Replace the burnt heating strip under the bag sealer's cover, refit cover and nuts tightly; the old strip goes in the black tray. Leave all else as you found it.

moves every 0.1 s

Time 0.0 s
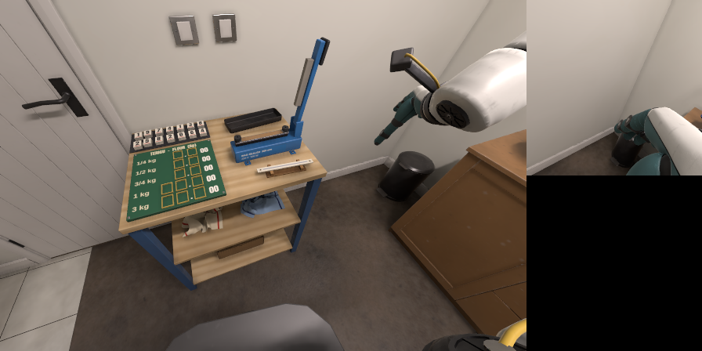C547 R574565351489591540562474574096t515488623i521606624m504606625r487607622l472604602e620557266 E488542

R498498500
R495500500500500502500
R491504499500501505500
R485508498500501509500
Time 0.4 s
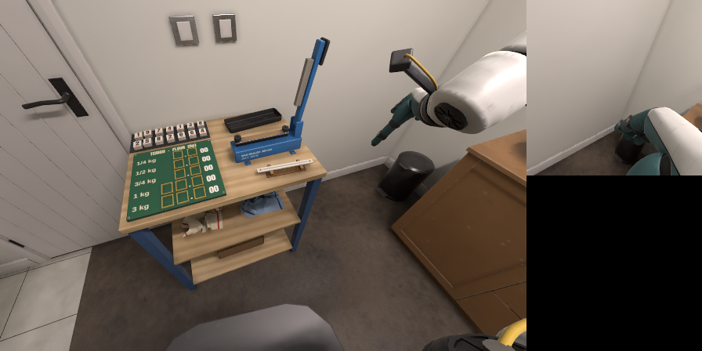C547 R572566351486590540563477574096t515488623i521606624m504606625r487607622l472604602e620558267 E488542

R480513498500502512500
R476516497500502515500
R473518496499503518500
R473518494498504519500
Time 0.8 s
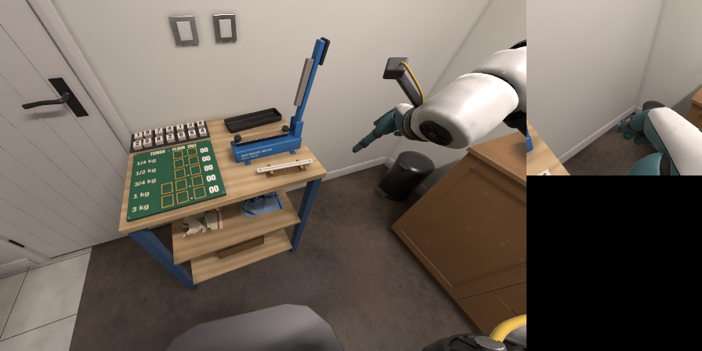C547 R563573350468586540569492572096t515488623i521606624m504606625r487607622l472604602e620559266 E488542

R473518493497504519500
R474518491496505519500
R475517491496505519500
R475516490496505518500
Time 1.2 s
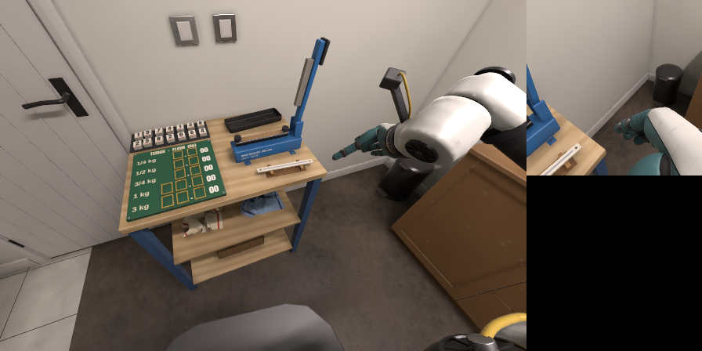C547 R553581346450577539573514567096t515488623i521606624m504606625r487607622l472604602e620561266 E488542

R477515489495506518500
R477515488494506518500
R479514488493506517500
R479514488493506516500
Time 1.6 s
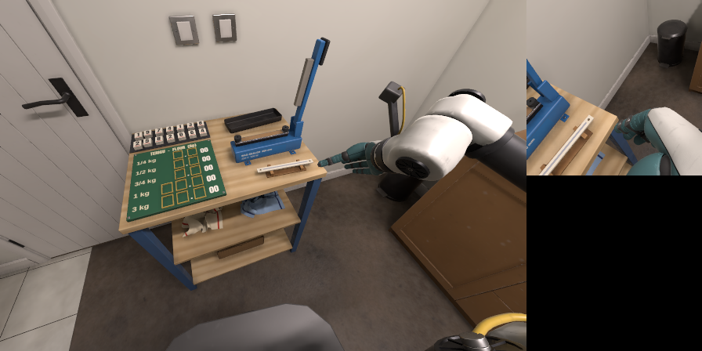C547 R544587342435566538572537558096t515488623i521606624m504606625r487607622l472604602e620562266 E488542

R480513487493507516500
R480513487492508517500
R482511486492508516500
R482511486491508516500
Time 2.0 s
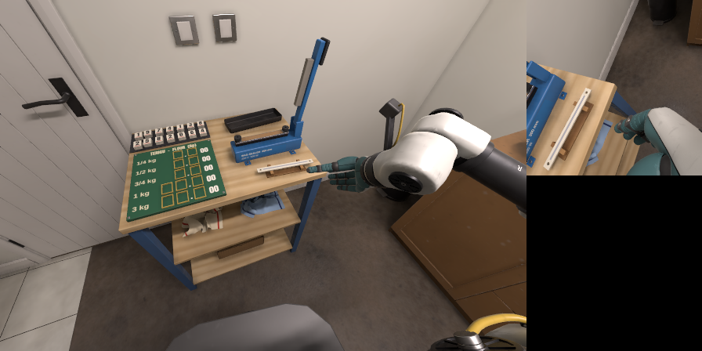C547 R537592336426555539567559546096t515488623i521606624m504606625r487607622l472604602e620564265 E488542

R483511485491508515500
R483511486490508515500
R484510485490508514500
R485508486491507513500
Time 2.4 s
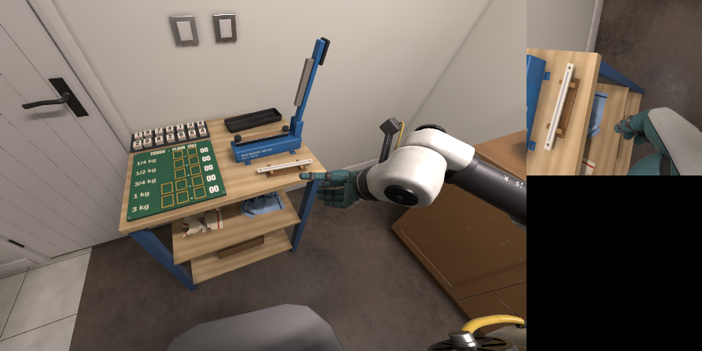C547 R531596331420544541557576529096t515488623i521606624m504606625r487607622l472604602e620565264 E488542

R487507487491507511500
R489505490493506508500
R491503493495504506500
R494501496497502504500
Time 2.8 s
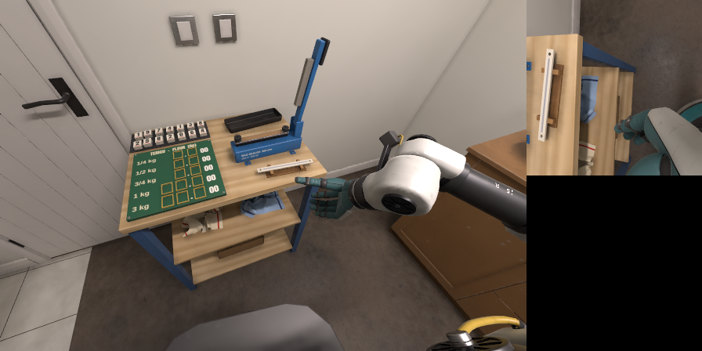C547 R528598327419539543550584518096t515488623i521606624m504606625r487607622l472604602e620568264 E488542

R497500498
hold
hold
hold
hold
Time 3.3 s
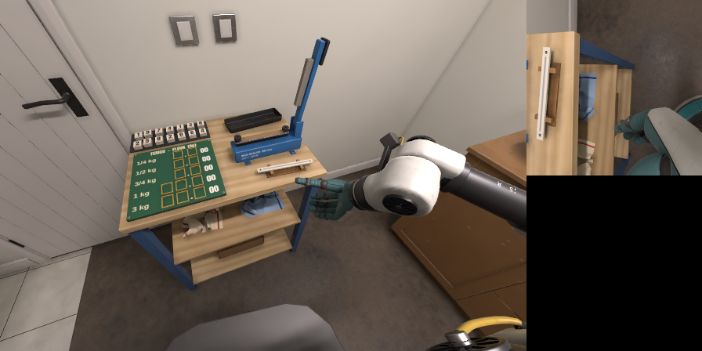C547 R528599327418539543549585517096t515488623i521606624m504606625r487607622l472604602e621565264 E488542

B500499501
B503495509
B507487522
B512478537
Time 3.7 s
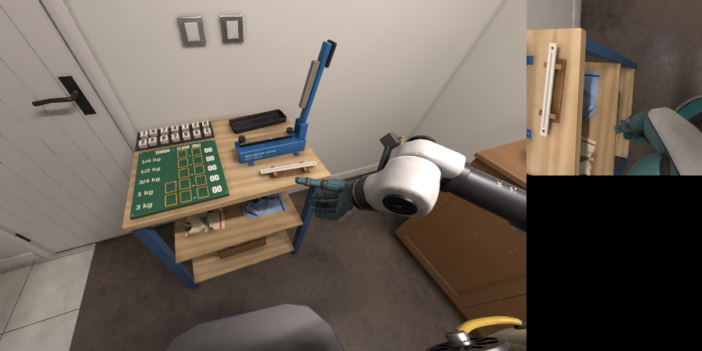C547 R528598327418539543550585518096t515488623i521606624m504606625r487607622l472604602e622565265 E488542

B517470550
B521465560
B524461568
B525459572
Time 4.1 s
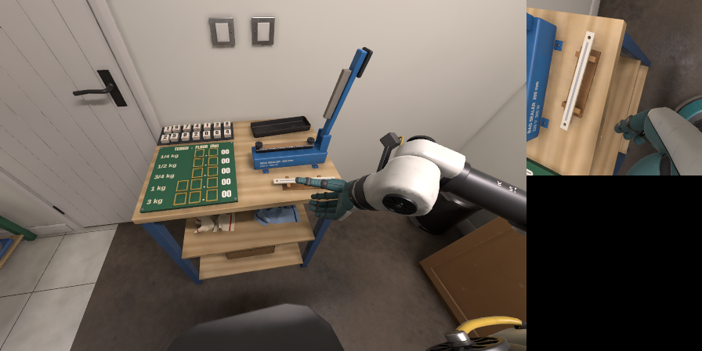C547 R528599327418538543549585517096t515488623i521606624m504606625r487607622l472604602e620564264 E488542

B525458574
B524459572
B523462567
B520467556
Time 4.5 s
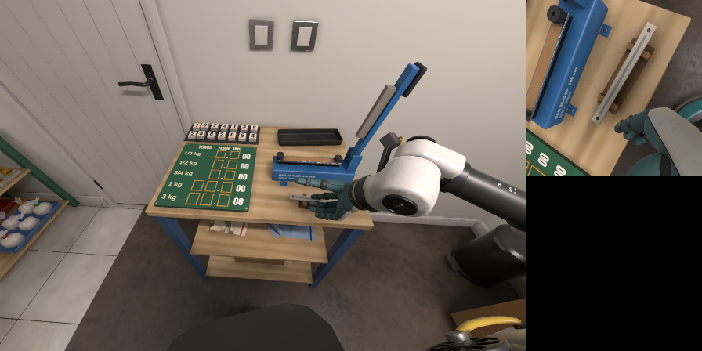C548 R528599327418538543549585517096t515488623i521606624m504606625r487607622l472604602e619565259 E488542

B515474545
B510482533
B506490518
hold
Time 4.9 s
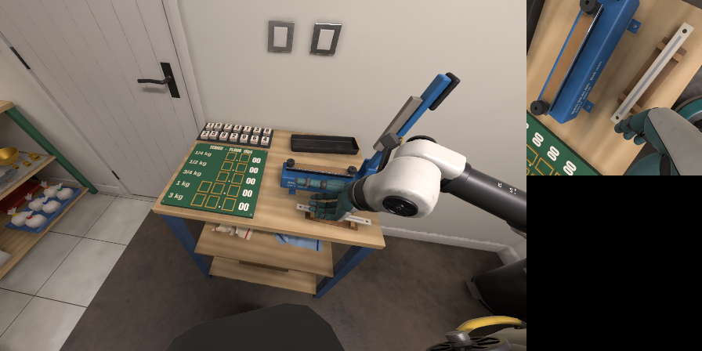C548 R527599326418539543549585518096t515488623i521606624m504606625r487607622l472604602e620565263 E488542

hold
hold
hold
hold
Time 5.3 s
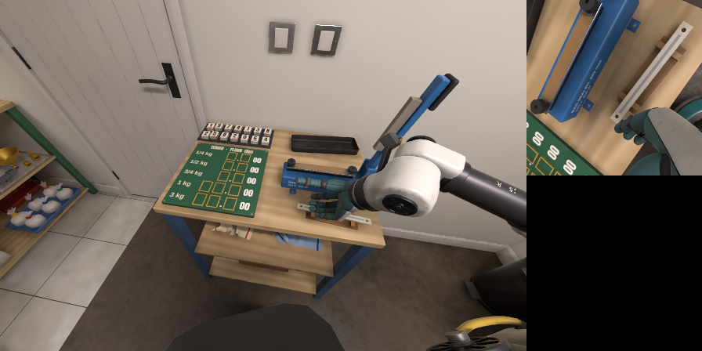C547 R528599327418539543549585517096t515488623i521606624m504606625r487607622l472604602e621565264 E488542

hold
hold
hold
hold
E492498
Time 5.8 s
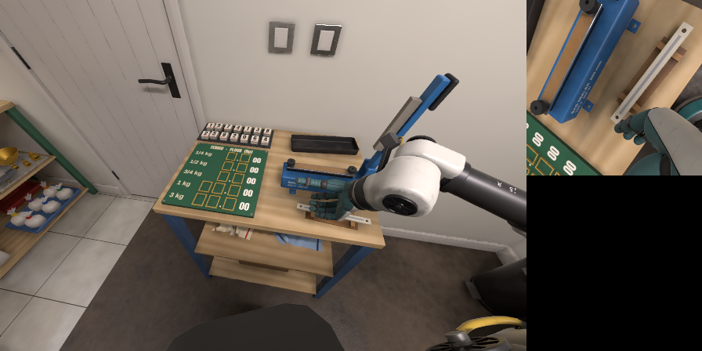C547 R528599327418539543549585517096t515488623i521606624m504606625r487607622l472604602e621565264 E488542

E469493
E440487
E419483
E419483
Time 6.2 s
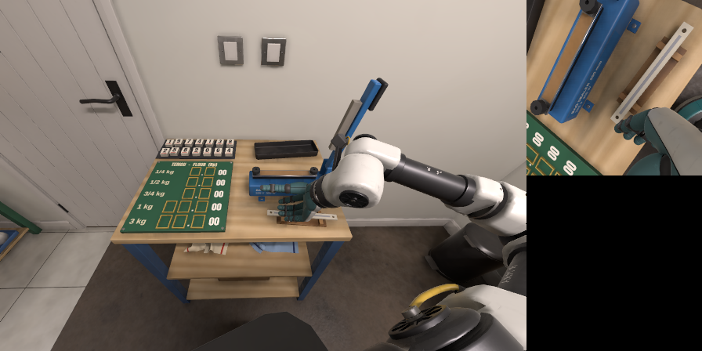C545 R509600330412539527545585527096t515488623i521606624m504606625r487607622l472604602e612566286 E477540

E441487
hold
hold
hold
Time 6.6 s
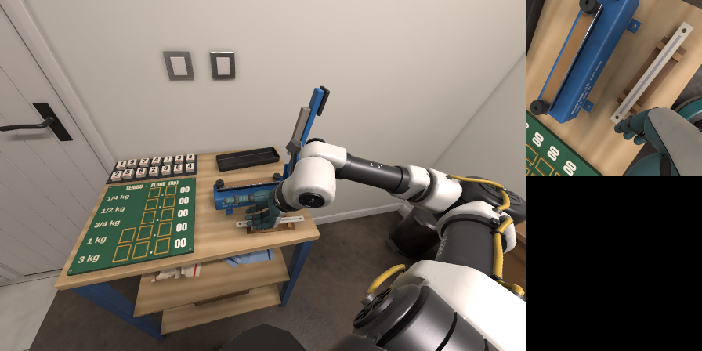C542 R488601330408539508539585535096t515488623i521606624m504606625r487607622l472604602e598567307 E466537

hold
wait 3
R497499499499500501500
R495499497497501503500
R491500493494503506500
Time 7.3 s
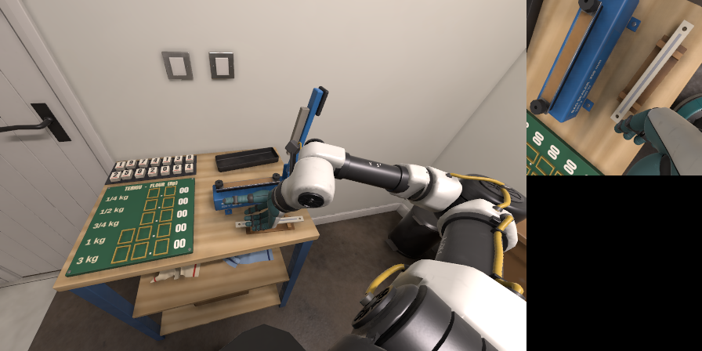C542 R488601330407537508538586534096t515488623i521606624m504606625r487607622l472604602e598565307 E465537

R487500488490505510500
R483500485486507514500
R480499483482509517500
R478498481477511520500
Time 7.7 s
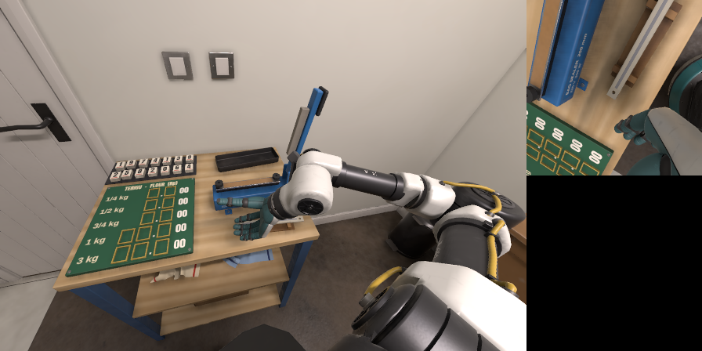C542 R482601325403522511524596514096t515488623i521606624m504606625r487607622l472604602e598572307 E465537

R478495479473512523500
R478493479468515525500
R480490481463517526500
R482488484459518527500
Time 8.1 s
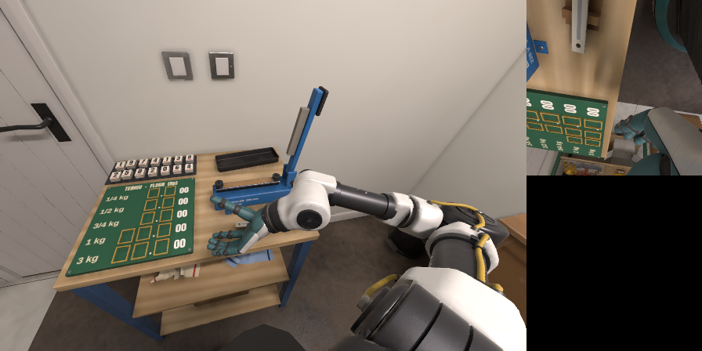C542 R476598318403501524495597477096t515488623i521606624m504606625r487607622l472604602e598582303 E465537

R486487487456519528500
R490487492452521530500
R496487497450522530500
R502488503448522530500
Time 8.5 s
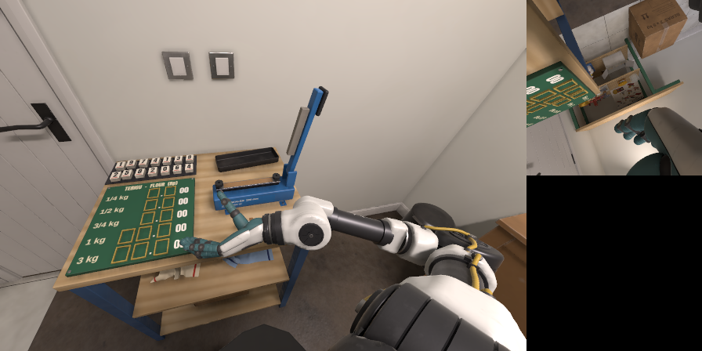C542 R472593316416489554451557434096t515488623i521606624m504606625r487607622l472604602e599592294 E465537

R507491508448522530500
R512495513448523531500e504523464
R517498515449523531500e503521463
R521501517452522531500e503518462
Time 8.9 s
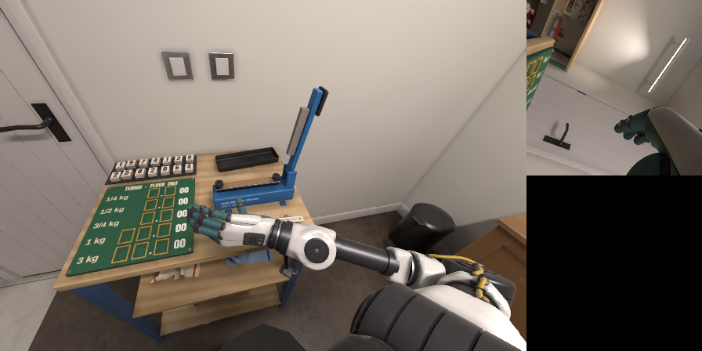C542 R478592322441512580421472446096t515488623i521606624m504606625r487607622l472604602e601599282 E465537

R525506517456522530500e502515462
R528510517459523529500e502512463
R530513516464522527500e502508465
R531515514468521526500e502505468
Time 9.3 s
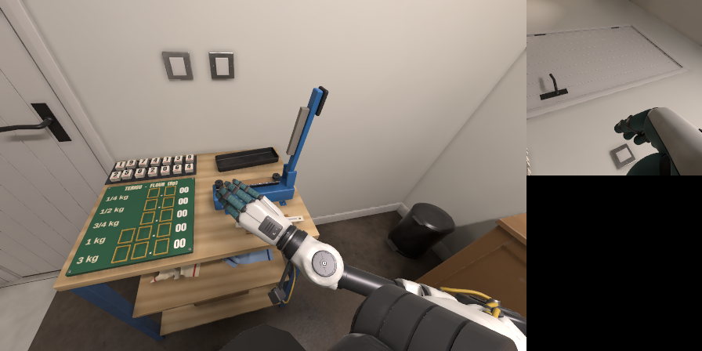C542 R490597329455540580434425500096t515488623i521606624m504606625r487607622l472604602e602603267 E465537

R529514511473520523500e502503472
R528515508478518520500e501502475
R524513506482516516500e501501479
R520510504486513513500
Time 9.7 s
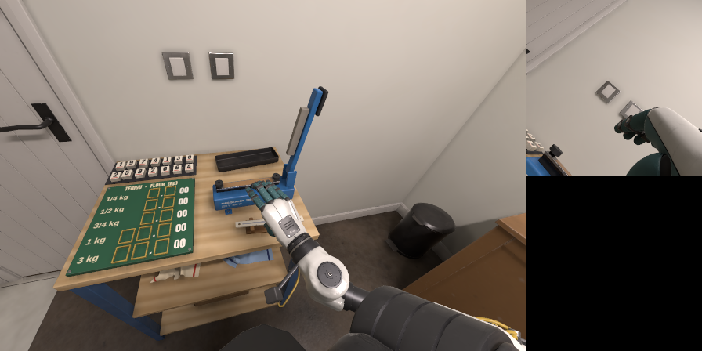C541 R502604333461554575462416540096t515488623i521606624m504606625r487607622l472604602e603604257 E465537

R514508502490510509500
R509505501494506505500
R503502500498503502500
R499499500
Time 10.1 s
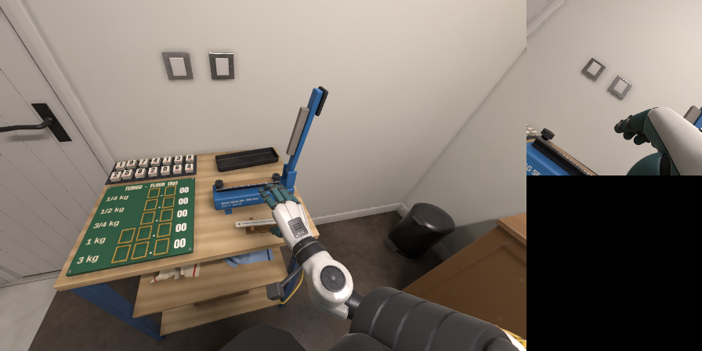C541 R507606333463558573474418552096t515488623i521606624m504606625r487607622l472604602e604603255 E465537

R498499500500501500500
hold
hold
hold
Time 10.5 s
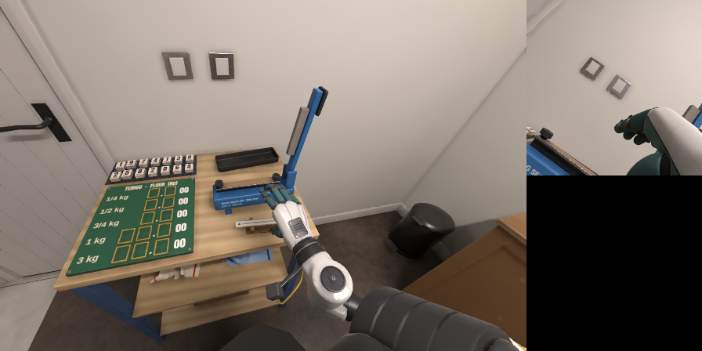C541 R507606333464558573475418552096t515488623i521606624m504606625r487607622l472604602e603605253 E465537

Ri499500500m500490500r500497501
Ri497500500m500466493r500476499l501488505
Ri495500500m501445471r501442481l504457504
Ri495500500m502450457r502440455l507437481
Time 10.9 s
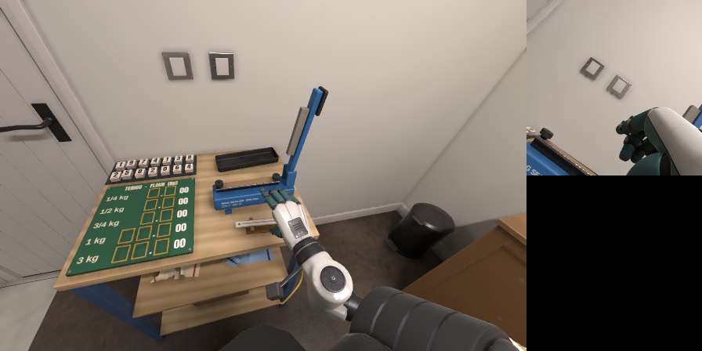C542 R507606333464557573475418552080t515488623i517605624m505560609r487564614l474576609e603605253 E465537

Rm502472461r503461449l506449456
Rm501491479r502488464l503477457
Rm501497492r501499485l500498474
Rm500500494r500500495l500501494
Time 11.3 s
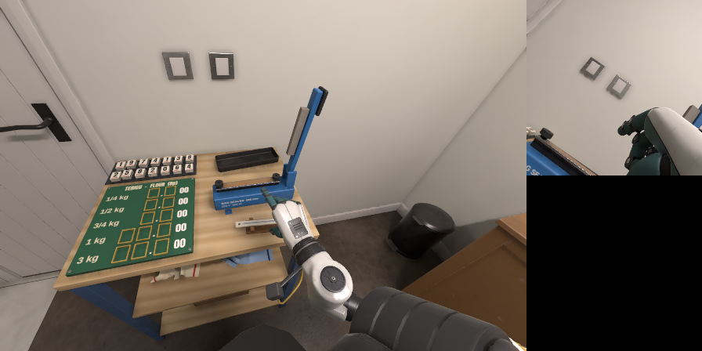C542 R507606333464557573475418552072t515488623i515605624m506543578r490540568l478539562e603605253 E465537

Rl501500498
Rr500500499l501500498
hold
hold
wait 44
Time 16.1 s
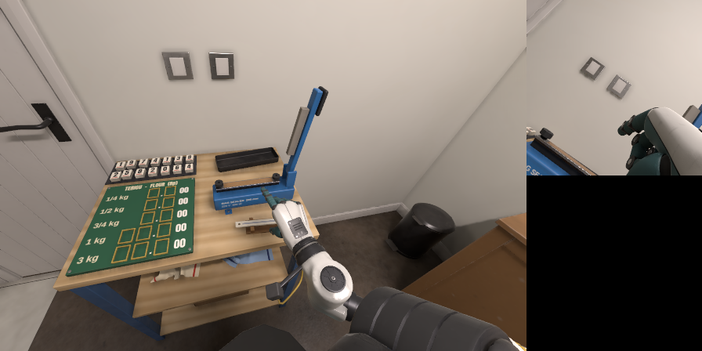C542 R507606333464557573475418552072t515488623i515605624m506544574r490540566l479539560e603605253 E465537

R499500509498502500500t500508502i500486502
R501501519496504501500t500512502i500483502
R503502533493508501500t500512501i500485501
R503503542491510501500t500511500i500489500
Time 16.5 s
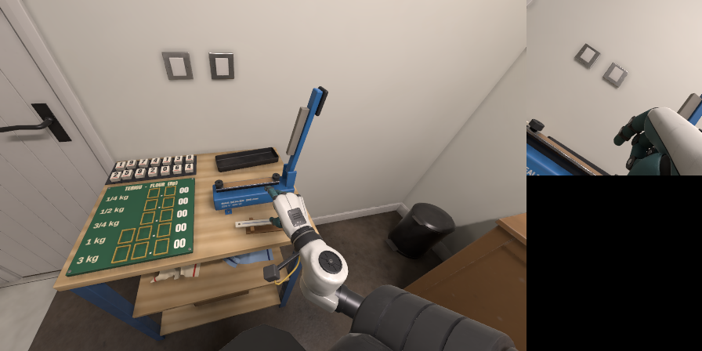C542 R509607340467561572478421557053t515499625i515590626m506544574r490540566l479539560e598611253 E465537

R501503548489511501500t500509500i500496500
R498502550487511501500t500510500i500496500
R495502549486512501500t500502500i500497500
R491501546486512501500t500516499i501481498m500500498r500501498l500501498
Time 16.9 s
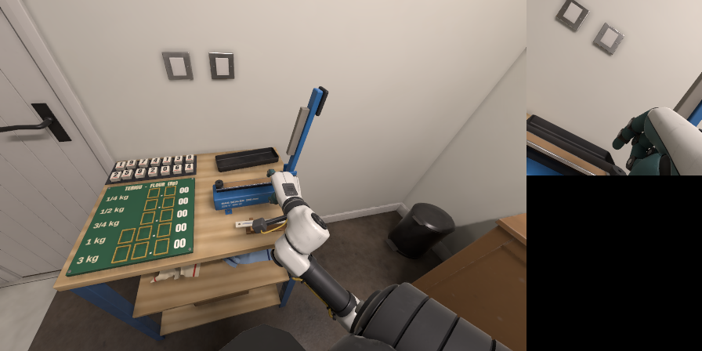C542 R509610362477573564491433574040t515508625i515582626m506544574r490540566l479539560e574629261 E465537

R487500541487511500500t500502500i500498500m500500501r500501500l500500499
R483498536488510500500t500502500m500500501
R480496529488509500500r500500501l500500501
R476495523488509500500
